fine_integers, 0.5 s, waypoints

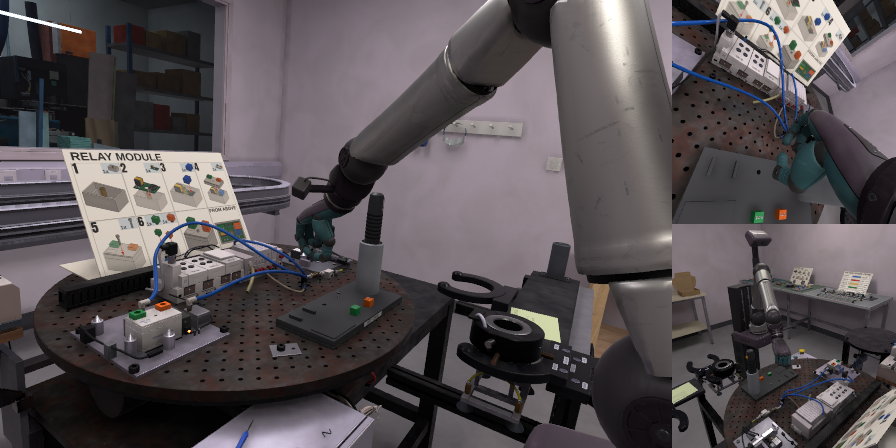R 516 -331 1004, -2 -12 -99, 87 -50 4, 5, tips 18 32 106, 18 60 107, 6 43 73, -9 40 66, -21 39 59. Base. Camera 224 356 1237, 34 -92 -21, -93 -36 9
51552,-33140,100404,26424,15231,-1194,482,1752,3189,10622,1815,6013,10716,616,4328,7348,-932,4042,6579,-2135,3893,5915,0,0,0

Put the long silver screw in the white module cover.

47945,-39091,96802,23594,18900,-1316,562,1757,3152,10634,1814,6116,10823,637,4380,7440,-922,4045,6594,-2148,3899,5944,1,-1,-1
